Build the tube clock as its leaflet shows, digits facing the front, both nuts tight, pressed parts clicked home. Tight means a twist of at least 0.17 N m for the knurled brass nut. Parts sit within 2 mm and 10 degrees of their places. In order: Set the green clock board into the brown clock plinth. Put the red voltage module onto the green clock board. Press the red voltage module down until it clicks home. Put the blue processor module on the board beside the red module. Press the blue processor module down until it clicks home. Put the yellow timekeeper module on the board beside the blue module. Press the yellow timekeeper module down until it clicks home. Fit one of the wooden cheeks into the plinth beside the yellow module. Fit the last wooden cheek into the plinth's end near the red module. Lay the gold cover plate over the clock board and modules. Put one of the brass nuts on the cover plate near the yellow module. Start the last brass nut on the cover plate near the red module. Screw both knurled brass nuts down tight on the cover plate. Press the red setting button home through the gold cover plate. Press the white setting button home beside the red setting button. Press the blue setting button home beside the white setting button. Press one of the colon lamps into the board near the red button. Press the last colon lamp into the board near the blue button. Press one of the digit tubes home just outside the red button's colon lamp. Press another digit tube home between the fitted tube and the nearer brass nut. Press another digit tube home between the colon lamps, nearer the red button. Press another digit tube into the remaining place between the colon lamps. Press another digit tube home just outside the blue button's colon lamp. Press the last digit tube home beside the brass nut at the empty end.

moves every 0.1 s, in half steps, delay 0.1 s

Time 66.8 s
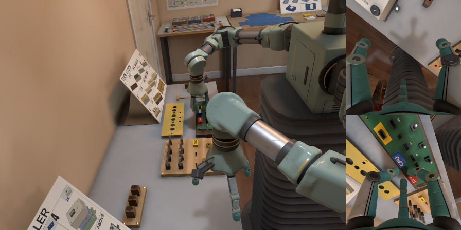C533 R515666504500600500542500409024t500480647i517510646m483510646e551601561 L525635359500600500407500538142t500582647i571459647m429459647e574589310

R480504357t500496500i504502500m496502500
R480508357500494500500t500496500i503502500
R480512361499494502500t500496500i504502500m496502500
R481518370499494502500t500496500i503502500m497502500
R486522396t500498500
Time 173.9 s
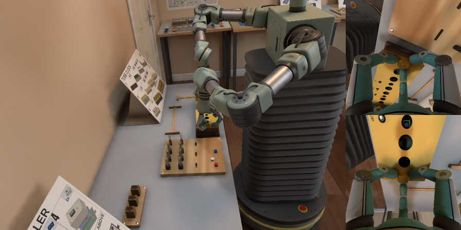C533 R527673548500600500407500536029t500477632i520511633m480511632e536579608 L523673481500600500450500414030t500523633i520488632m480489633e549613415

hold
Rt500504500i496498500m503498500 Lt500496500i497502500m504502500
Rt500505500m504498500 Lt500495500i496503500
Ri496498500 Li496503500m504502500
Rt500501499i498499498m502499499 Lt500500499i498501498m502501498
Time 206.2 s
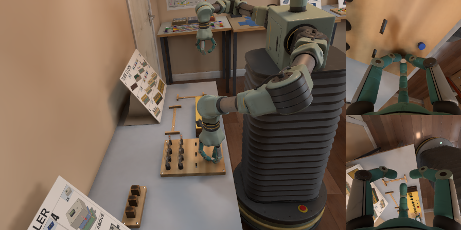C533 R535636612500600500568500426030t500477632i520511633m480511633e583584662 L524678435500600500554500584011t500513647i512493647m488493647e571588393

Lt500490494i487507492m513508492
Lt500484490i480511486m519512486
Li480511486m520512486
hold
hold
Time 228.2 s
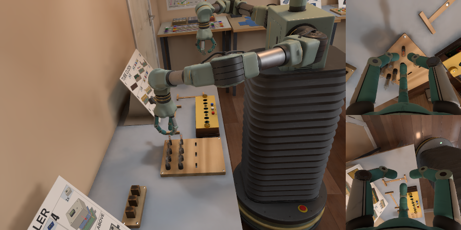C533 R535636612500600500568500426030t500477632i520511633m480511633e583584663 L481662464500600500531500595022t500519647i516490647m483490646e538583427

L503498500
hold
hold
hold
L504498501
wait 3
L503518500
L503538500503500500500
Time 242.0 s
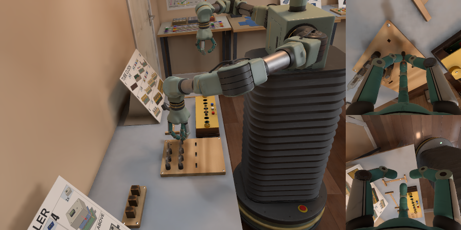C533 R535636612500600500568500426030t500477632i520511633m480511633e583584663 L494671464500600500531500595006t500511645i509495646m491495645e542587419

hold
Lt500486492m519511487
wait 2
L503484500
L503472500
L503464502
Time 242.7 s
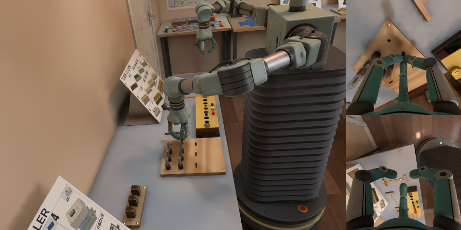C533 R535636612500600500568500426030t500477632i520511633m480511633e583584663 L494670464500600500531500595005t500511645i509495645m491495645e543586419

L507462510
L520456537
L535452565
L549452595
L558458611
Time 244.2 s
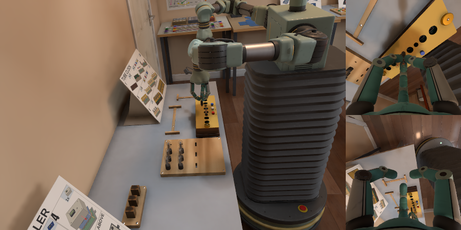C533 R535636612500600500568500426030t500477632i520511633m480511633e583584663 L523656520500600500531500595005t500511645i509495645m491495645e528580454

L515522523
hold
hold
hold
hold
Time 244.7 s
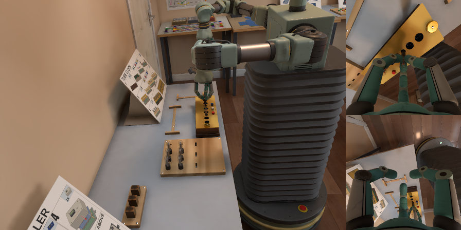C533 R535636612500600500568500426030t500477632i520511633m480511633e583584662 L525660525500600500531500595005t500511645i509495645m491495645e527583457

L502498497
L502500497
L502508497
L502516497
L502518497
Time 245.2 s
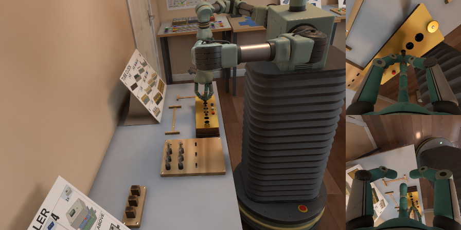C533 R535636612500600500568500426030t500477632i520511633m480511633e583584663 L525661525500600500531500595005t500511645i509495645m491495645e527584457

L501514498
L501512498
L501510498
L502516497
L502518497
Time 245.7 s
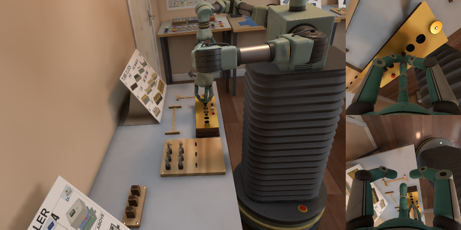C533 R535636612500600500568500426030t500477632i520511633m480511633e583584663 L525664525500600500531500595005t500511645i509495645m491495645e527586457

L504518498
L503512500
hold
hold
hold
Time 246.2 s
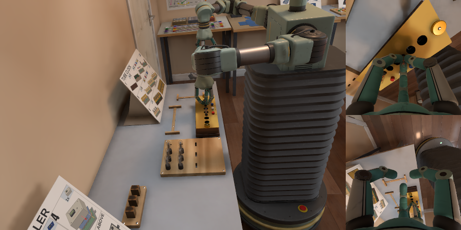C533 R535636612500600500568500426030t500477632i520511633m480511633e583584663 L525667525500600500531500595005t500511645i509495645m491495645e527588457

L501506498t500479487i472515478m527516478
L501512498t500474482i468518471m532518471
L502520497m533519471
L502524497i468518470
L502528497
L502532497i467519470m533519470
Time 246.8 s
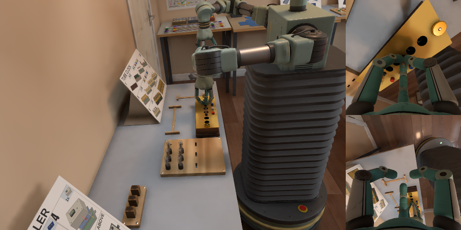C533 R535636612500600500568500426030t500477632i520511633m480511633e583584662 L525668525500600501531500595004t500510644i508495644m491495645e527588457

L502532497
hold
hold
L504522495
L504512495
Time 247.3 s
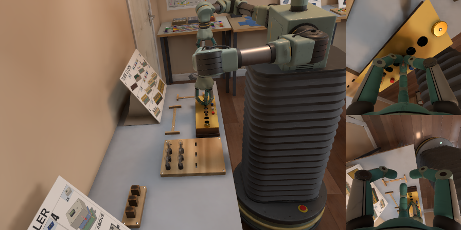C533 R535636612500600500568500426030t500477632i520511633m480511633e583584662 L525668525499600501531500595004t500509644i508495644m491495644e527589458

L504506495
L502502497t500481488i474515480m526515480
L502502497t500493497i490506495m510506495
Lt500501500i500499500m500499500
Lt500501500i501499500m499499500
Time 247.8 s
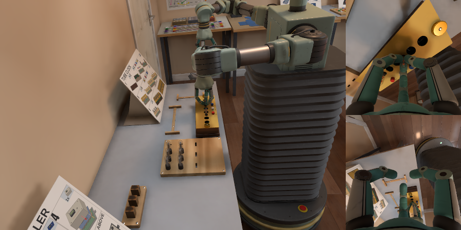C533 R535636612500600500568500426030t500477632i520511633m480511633e583584662 L525667525500600500531500595006t500511645i509495645m490495645e527588457

Lt500501499
hold
L502496497
L504482498i500500499m501500499
L504468498
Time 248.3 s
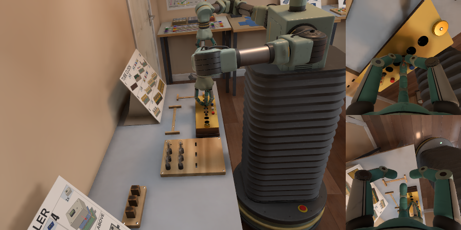C533 R535636612500600500568500426030t500477632i520511633m480511633e583584663 L525668525500600500531500595009t500513644i511494645m489494645e527588457

L503462500t500499500
L501460496i499501499m501501499
L497446488500496500500
L490430473500492500500
L475432442500480500500t500501501i502499501m498499501
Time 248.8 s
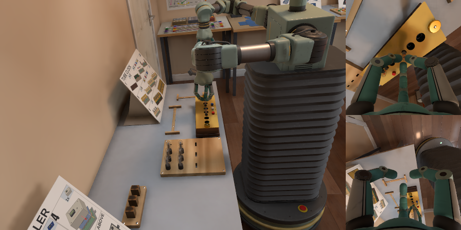C533 R535636612500600500568500426030t500477632i520511633m480511633e583584663 L525658523500600500529500596008t500512644i510494644m490494644e528581455

L463448411500470500500t500504502i504497502m496498502
L452474386500462500500t500505502i505497502m495497502
L447490375500460500500t500505501i504497501m496498501
L447500372500458500500i503498501m497498501
L446502374500458500500t500503500
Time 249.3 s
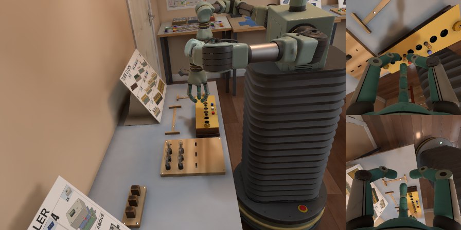C533 R535636612500600500568500426030t500477632i520511633m480511633e583584662 L515652502500600501505499600020t500518646i515491646m485491646e534578436

L446504374500458500500i502499500m498499500
L446504374500458500500i502499500m498499500
L447504372498458499500
L447504372500458500500t500501500
L446504374499458502500
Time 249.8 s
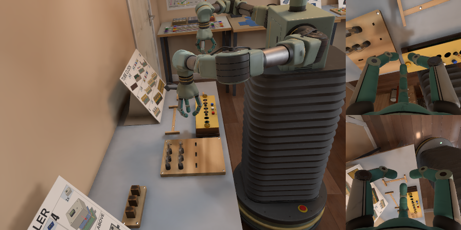C533 R535636612500600500568500426030t500477632i520511633m480511633e583584663 L503653477501600501475499597025t500520646i518490646m482490646e542579420

L446504374499458502500t500502500i501499500m499499500
L446504374497458500500
L446504374498458499500i501499500m498499500
L446504374500458500500
L445504376499458502500t500501500i501500500
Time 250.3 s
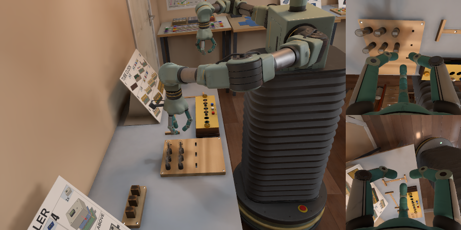C533 R535636612500600500568500426030t500477632i520511633m480511633e583584663 L490655451501600501447500585028t500522646i519489647m481489647e548581412

L448506378499460502500
L452510386499462502500i501500500
L465518413499470502500
L477524444499480502500
L488518472
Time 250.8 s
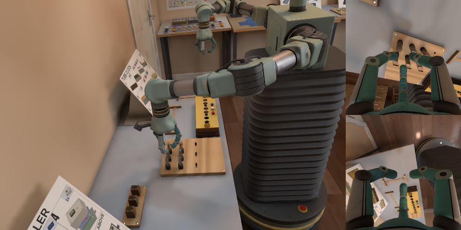C533 R535636612500600500568500426030t500477632i520511633m480511633e583584663 L480658430500600501427500569030t500523646i520489647m480489647e548585412

hold
hold
hold
L503498502
hold
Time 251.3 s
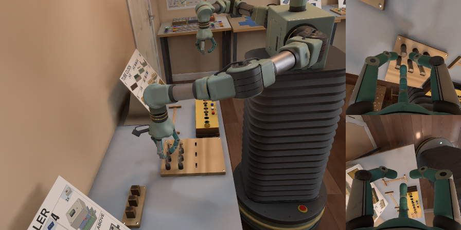C533 R535636612500600500568500426030t500477632i520511633m480511633e583584663 L480659428500600500427500568030t500523646i520489647m480489647e548586412

L502504501
L502514501
L502526501
L503538502
L503540502
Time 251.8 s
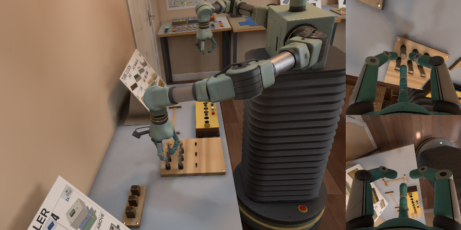C533 R535636612500600500568500426030t500477632i520511633m480511633e583584663 L480663428500600500427500568030t500523646i520489647m480489647e547588413

L502534501
L503522500
hold
hold
hold
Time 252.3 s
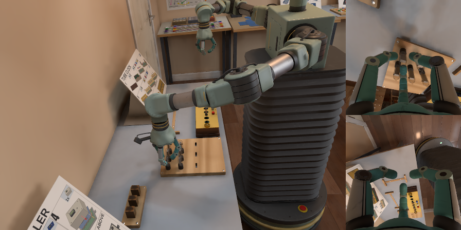C533 R535636612500600500568500426030t500477632i520511633m480511633e583584663 L479668429500600500427500568030t500523646i520489647m480489647e547591413

Lt500496500i496502500m504503500
hold
Lt500496500i496502500m504502500
Lt500496501i496503500m505502500
Lt500496501i496503500m505502500
Lt500495500i495503500m504503500
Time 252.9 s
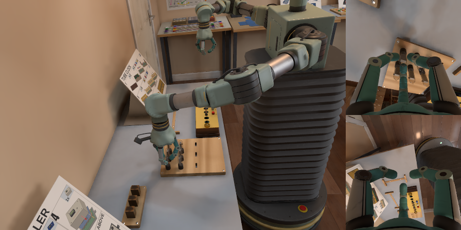C533 R535636612500600500568500426030t500477632i520511633m480511633e583584663 L479668428500600500427500568017t500516647i514492647m486492647e547591413

Lt500494500i499500500m502502500
Lt500495497i493503496m507504496
Lt500488493i483510489m517510489
Lt500481488i475515482m525515481
Lt500480488i474515481m526515481
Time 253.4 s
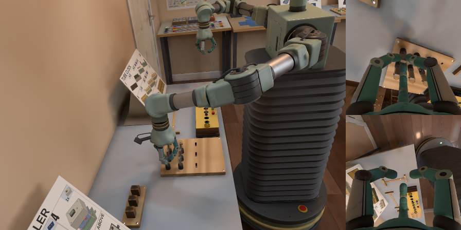C533 R535636612500600500568500426030t500477632i520511633m480511633e583584663 L480668428500600500427500568012t500514646i512493646m488493646e547591413

Li475515482
Lm526514482
hold
hold
L503484500
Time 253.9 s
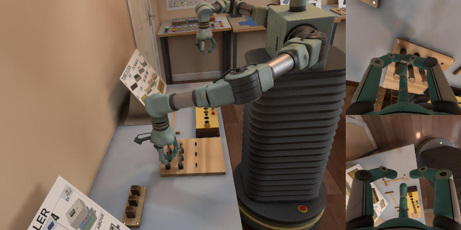C533 R535636612500600500568500426030t500477632i520511633m480511633e583584663 L480668428500600500427500568011t500513646i512493646m488493646e547591413

L503472500
L503462500
L505456504
L509436511
L517416525
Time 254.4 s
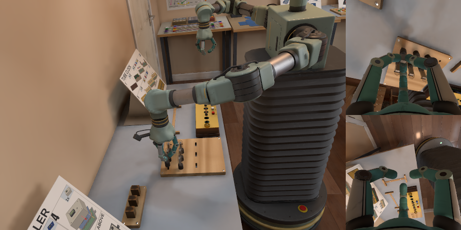C533 R535636612500600500568500426030t500477632i520511633m480511633e583584663 L480663429500600500427500568011t500513646i512493646m488493646e547587412

L530404547
L547408571500502500500
L561430593
L568454607
L574478613501502498500
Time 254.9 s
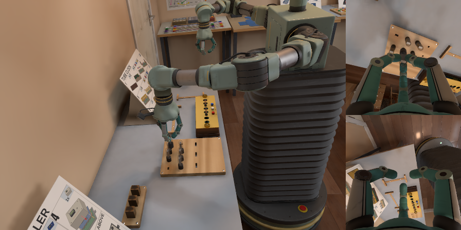C533 R535636612500600500568500426030t500477632i520511633m480511633e583584663 L487646441499600500427500569011t500513646i512493646m488493646e551577409

L574494616501502498500
L576508617501504498500
L574514616
L574520616
L574522616500502500500
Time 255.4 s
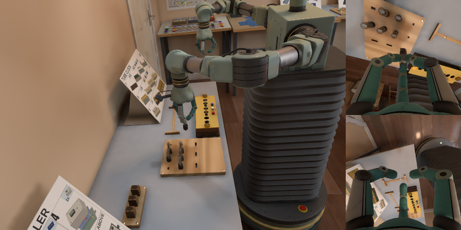C533 R535636612500600500568500426030t500477632i520511633m480511633e583584663 L503646465500600500428500570011t500513646i512493646m488493646e548578412

L574524616
L575526614501504498500
L572528612m526513482
L568532604
L553532580502502501500
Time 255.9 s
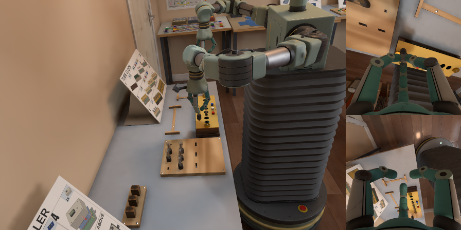C533 R535636612500600500568500426030t500477632i520511633m480511633e583584663 L518652488500600500430500571011t500513646i512493646m489493646e539582424

L537526554
L522518528
hold
hold
hold
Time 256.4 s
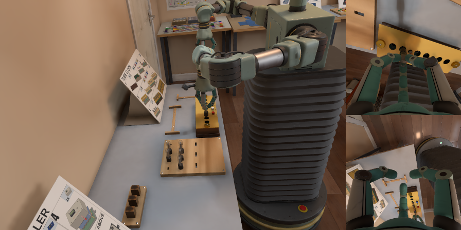C533 R535636612500600500568500426030t500477632i520511633m480511633e583584663 L524657498500600500430500572011t500513646i512493646m489493646e536585429

hold
hold
hold
hold
L501498496
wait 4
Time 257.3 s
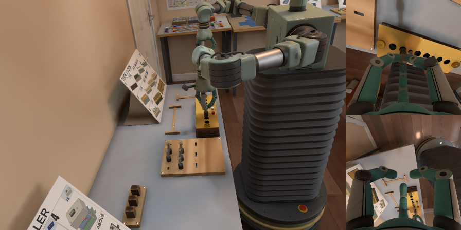C533 R535636612500600500568500426030t500477632i520511633m480511633e583584663 L524657498500600500430499572011t500513646i512493646m489493646e536585429

L503498500
L503500500
L503508500
L504516498
L504518498
L502516497
L501516498e497504508
L501518498e498508503
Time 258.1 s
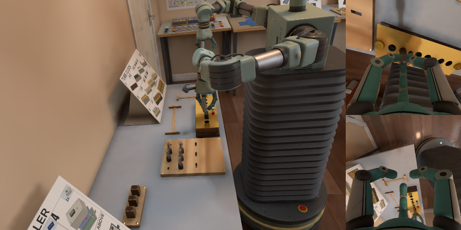C533 R535636612500600500568500426030t500477632i520511633m480511633e583584663 L524660498500600500430499572011t500513646i512493646m489493646e536588429

L503520500e498512503
L503516500t500481489m527513481e499512502
L503512500
L501506498
hold
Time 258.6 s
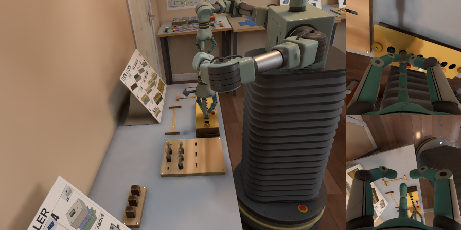C533 R535636612500600500568500426030t500477632i520511633m480511633e583584663 L524664498500600500430500572011t500513646i512493646m489493646e536589430

hold
L501508498t500478487i471517477m530515477
L501514498t500474483i466520470m535518470
L502520497t500473482i465520469m535518469
L502526497
L502532497t500472481m534521470
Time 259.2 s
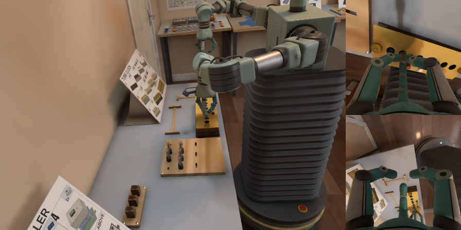C533 R535636612500600500568500426030t500477632i520511633m480511633e583584662 L524664498499600501430499572010t500512645i512493645m489493645e536589430

L502536497
hold
L504534495
hold
hold
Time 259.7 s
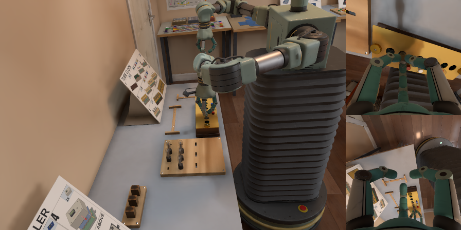C533 R535636612500600500568500426030t500477632i520511633m480511633e583584662 L524665498499600501430498572010t500512645i512493645m489492645e536590430

L504524495
L504514495
L504506495
L505502496t500479487i473516480m527517480
L505500496t500492497i490506495m510506495
Lt500501500i500499500m500499500
